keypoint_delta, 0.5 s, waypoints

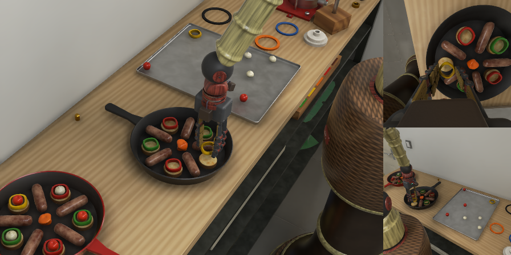R 131 1148 1156, 1 100 1, -84 1 54, 45. Base. Camera 1226, 5 68 73, 100 -7 0

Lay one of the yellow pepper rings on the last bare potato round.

R500505498496501501504501497 B500500500
